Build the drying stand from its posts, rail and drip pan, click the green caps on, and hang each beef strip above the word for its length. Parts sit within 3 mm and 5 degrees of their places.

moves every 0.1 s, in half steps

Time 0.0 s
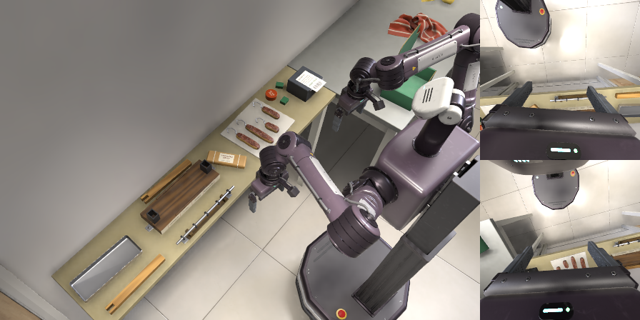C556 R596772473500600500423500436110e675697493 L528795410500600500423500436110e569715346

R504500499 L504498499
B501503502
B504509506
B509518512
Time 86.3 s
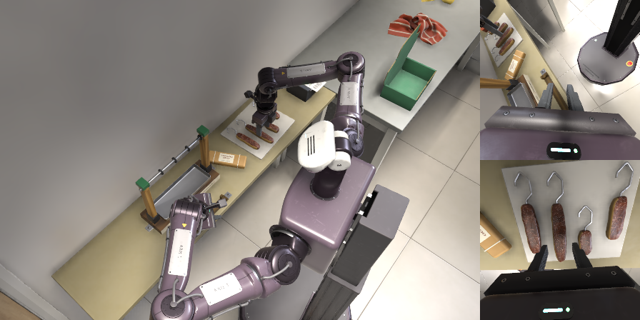C556 R532846519500600499559500581049e602754514 L489822413538582542518538409026e467747309

R502512498
R501528496502502502500e493518504
R502532498
R502528498500500500497
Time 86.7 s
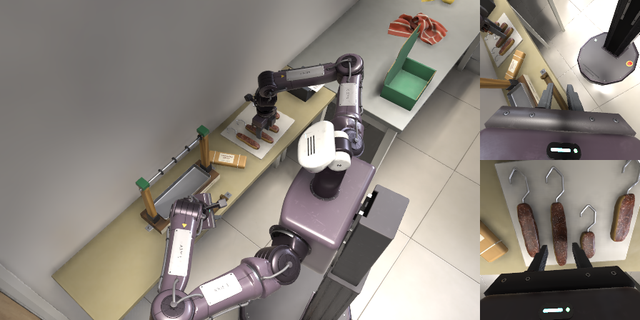C556 R532851519500600500560500580049e602756515 L489822413538582542518538409026e467747309

R502526498
R502524498
R502514498
R500502500502500502497
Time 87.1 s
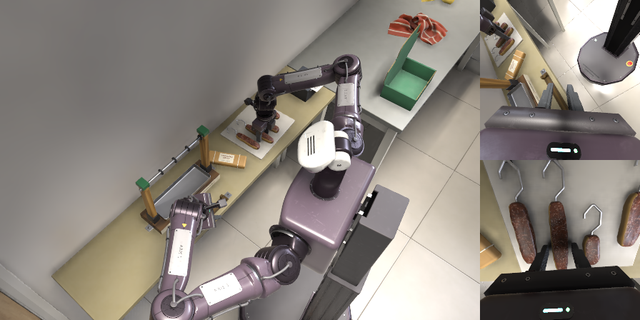C556 R532856519500600500560500580046e600757515 L489822413538582542518538409026e467747309

hold
R502498498500500500497
hold
R502498498500500500497
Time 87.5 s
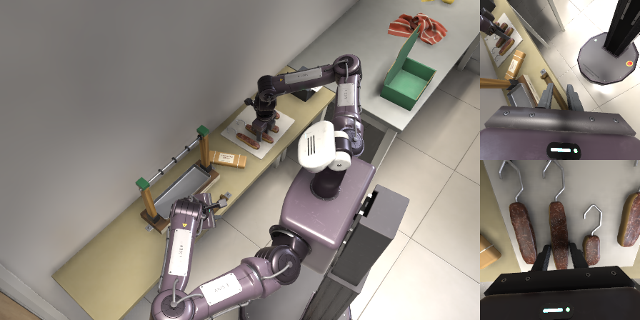C556 R532856519500600500560500580040e600757515 L489822413538582542518538409026e467747309

hold
R502498500500500500497
hold
R502498498500500500497
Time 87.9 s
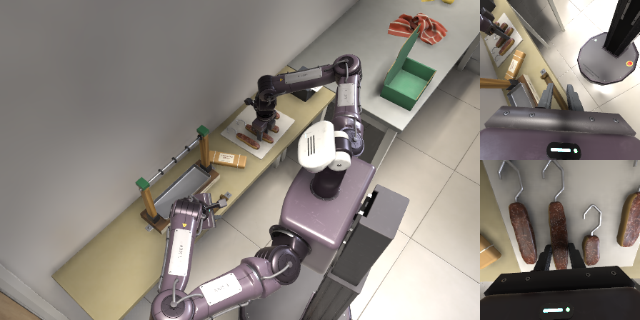C556 R532856519500600500560500580034e600757515 L489822413538582542518538409026e467747309

hold
R500498498500500500497
hold
hold
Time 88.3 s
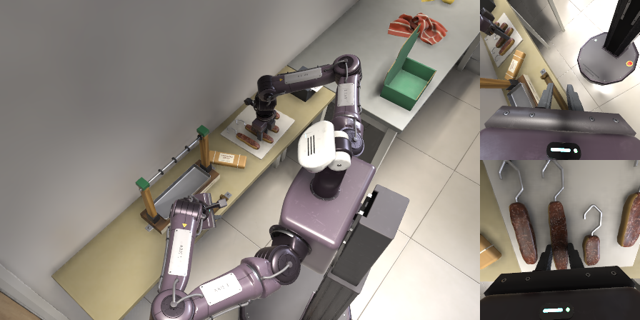C556 R532856519500600500560500580030e600757515 L489822413538582542518538409026e467747309

hold
R502476498500498502500 L509484512504506501508
R501454496500496502500 L516466529507512505500
R498454490497486505500 L522450544508520507500
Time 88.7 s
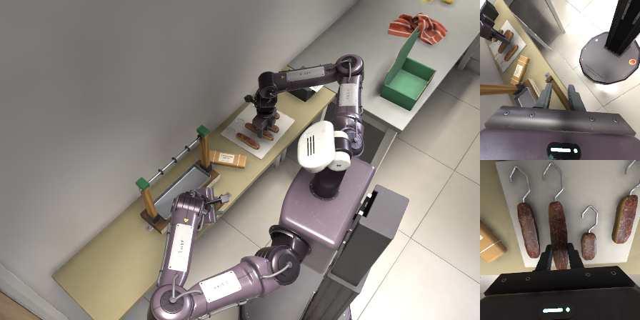C556 R532850519499600500557501582029e602757515 L491817417539582542511541410034e467746311

R496466482496474509500 L526438556510524508500
R494474481494468511500 L529432561514526507500e494458557
R496480480494466511500 L532430563514526507500
R495482478494466511500 L532430563514528507500
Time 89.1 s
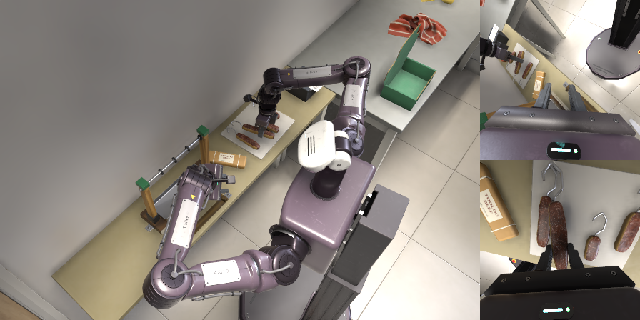C556 R531845515491599494535508593029e608758514 L497802432542581542491549414034e465737323

R493482477494466511500 L531430561514528507500
R493482479495466513500 L529430561516526507500
R495482477493466514500 L529430561516526507500
R497482474495466513500 L530430563516526507500
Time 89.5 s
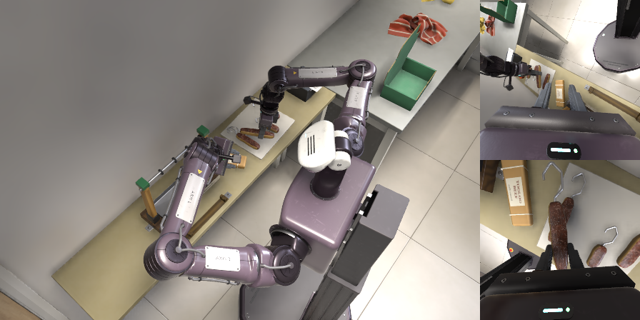C556 R529841510484598486509515598029e612760513 L504787446546579541471557423034e466730336

R495480475495466513500 L530430563516526507500
R494478473495466513500 L531434561516526507500
R496476470497466515500 L530444555514522507500
R495474468497466515500 L527474541509514504500
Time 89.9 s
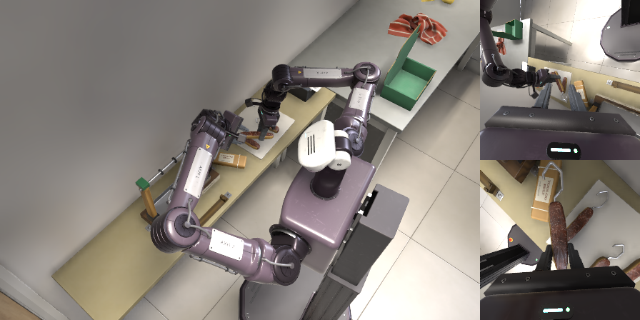C556 R528837505478595479481517597029e616762511 L510774460550577540455562436034e469723349

R495472466497468515500 L524500526506508501500
R496470462499468516500 L513508512
R496468462500468518500 L504502501
R496468462498468519500
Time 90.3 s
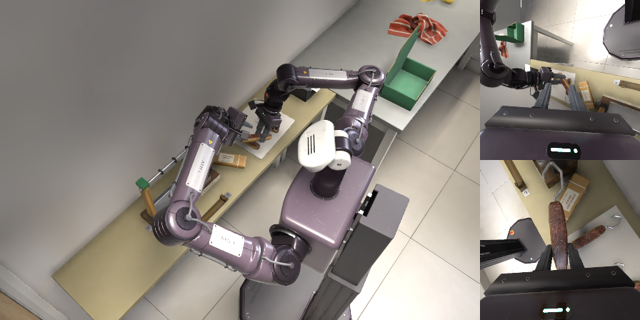C556 R527830497472592472455514588029e620764510 L513775462551576540453564438034e469723354

R498466460498468519500 L501500496500500502500
R498464460500468518500
R497464458500468518500 L502500498
R497464456500470520500
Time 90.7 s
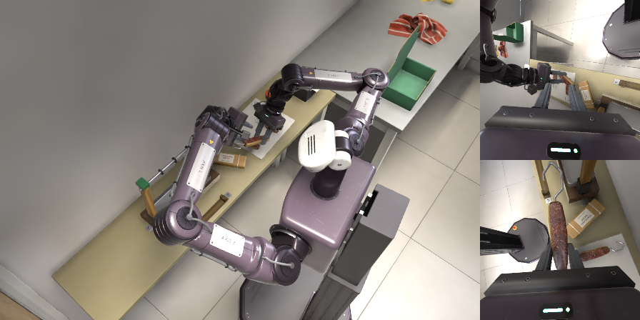C556 R526823488467587464434506575029e623766508 L513776462550577540453563438034e470723354

R497462456501470522500
R495460456501470522500
R495460456501470522500
R496460460503470522500
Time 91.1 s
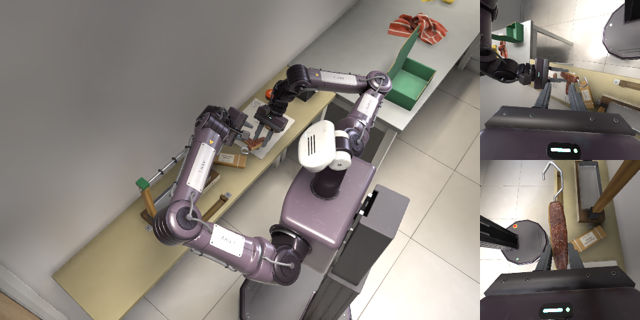C556 R525815479462581457418492557029e625768507 L513776462550577540453563438034e470723354

R494458462503470522500
R491456465501472522500
R489456468501472522500
R486454472503472524500
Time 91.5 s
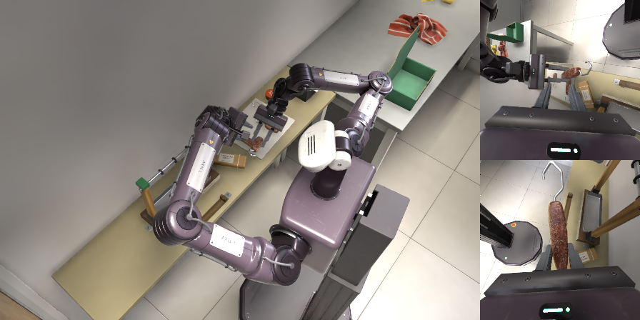C556 R523805472459575449411477538029e626768507 L513776462550577540453563438034e470723354

R485452479503472526500
R481450486503474526500
R478450490503476526500
R474448495504476528500
